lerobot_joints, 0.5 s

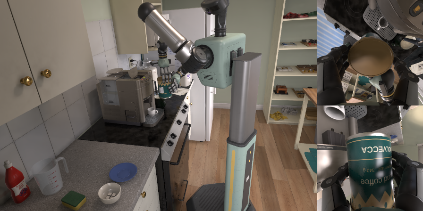R joints 91 43 -121 123 2 1 -18, 439 70 261, 11 91 -41, -99 11 0, 92, tips 0 -55 145, 23 54 147, 0 55 146, -23 53 147. L joints 139 16 -127 120 -51 31 -25, 438 75 339, 1 2 -100, 83 -56 -1, 109, tips 0 64 145, 23 -62 147, 0 -63 147, -23 -61 147. Torso joints 927. Base. Camera -551 1174 790, 64 -65 -41, -74 -67 -9
{"right_j1.pos": 90.7, "right_j2.pos": 43.3, "right_j3.pos": -121.2, "right_j4.pos": 122.6, "right_j5.pos": 1.7, "right_j6.pos": 0.7, "right_j7.pos": -17.8, "right_grip.pos": 73, "right_thumb_x.pos": 0.0, "right_thumb_y.pos": -55.0, "right_thumb_z.pos": 144.8, "right_index_x.pos": 23.0, "right_index_y.pos": 53.7, "right_index_z.pos": 146.5, "right_middle_x.pos": 0.0, "right_middle_y.pos": 54.9, "right_middle_z.pos": 146.2, "right_ring_x.pos": -23.0, "right_ring_y.pos": 52.9, "right_ring_z.pos": 146.6, "left_j1.pos": 139.3, "left_j2.pos": 16.1, "left_j3.pos": -126.5, "left_j4.pos": 119.8, "left_j5.pos": -50.9, "left_j6.pos": 31.2, "left_j7.pos": -25.1, "left_grip.pos": 87, "left_thumb_x.pos": 0.0, "left_thumb_y.pos": 64.3, "left_thumb_z.pos": 145.1, "left_index_x.pos": 23.0, "left_index_y.pos": -61.9, "left_index_z.pos": 147.3, "left_middle_x.pos": 0.0, "left_middle_y.pos": -62.7, "left_middle_z.pos": 147.0, "left_ring_x.pos": -23.0, "left_ring_y.pos": -61.5, "left_ring_z.pos": 147.0, "t1.pos": 927.3, "forward.pos": 0.0, "left.pos": 0.0, "turn_left.pos": 0.0}

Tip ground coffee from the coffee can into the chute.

{"right_j1.pos": 90.7, "right_j2.pos": 43.3, "right_j3.pos": -121.2, "right_j4.pos": 122.6, "right_j5.pos": 1.7, "right_j6.pos": 0.7, "right_j7.pos": -17.8, "right_grip.pos": 61, "right_thumb_x.pos": 0.0, "right_thumb_y.pos": -16.9, "right_thumb_z.pos": 140.0, "right_index_x.pos": 23.0, "right_index_y.pos": 31.1, "right_index_z.pos": 145.8, "right_middle_x.pos": 0.0, "right_middle_y.pos": 32.2, "right_middle_z.pos": 145.6, "right_ring_x.pos": -23.0, "right_ring_y.pos": 29.2, "right_ring_z.pos": 145.5, "left_j1.pos": 141.6, "left_j2.pos": 17.2, "left_j3.pos": -125.5, "left_j4.pos": 118.9, "left_j5.pos": -52.0, "left_j6.pos": 34.6, "left_j7.pos": -26.7, "left_grip.pos": 86, "left_thumb_x.pos": 0.0, "left_thumb_y.pos": 64.1, "left_thumb_z.pos": 145.1, "left_index_x.pos": 23.0, "left_index_y.pos": -62.3, "left_index_z.pos": 147.3, "left_middle_x.pos": 0.0, "left_middle_y.pos": -62.4, "left_middle_z.pos": 147.1, "left_ring_x.pos": -23.0, "left_ring_y.pos": -61.1, "left_ring_z.pos": 146.9, "t1.pos": 927.3, "forward.pos": -0.1, "left.pos": 0.1, "turn_left.pos": 0.0}
